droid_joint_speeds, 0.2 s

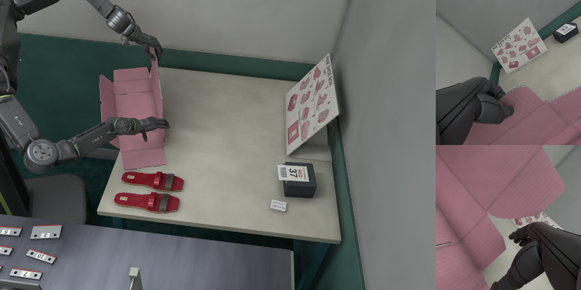R joints 34 52 -51 97 30 -27 33, 597 -222 890, 38 15 -92, 86 33 40, 81, tips 12 -12 103, 17 90 104, 3 92 104, -10 92 101, -24 89 85. L joints 116 1 -114 72 81 -62 77, 624 -64 1132, 9 0 -100, -100 -1 -9, 0, tips 14 -46 101, 17 -56 105, 3 -57 105, -11 -58 102, -24 -59 92. Torso joints 759. Base. Camera 477 -1431 2045, 22 67 -71, 97 -25 6

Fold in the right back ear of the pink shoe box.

[0.03, -0.25, -0.07, -0.37, -0.06, 0.17, -0.09, 0.00, 0.000, 0.000, 0.000, 0.000, 0.000, 0.000, 0.000, 0.000, 0.000, 0.000, 0.000, 0.000, 0.000, 0.000, 0.000, 0.00, 0.00, 0.00, 0.01, 0.00, 0.00, 0.01, 1.00, 0.000, 0.000, 0.000, 0.000, 0.000, 0.000, 0.000, 0.000, 0.000, 0.000, 0.000, 0.000, 0.000, 0.000, 0.000, 0.000, 0.000, 0.000, 0.00]
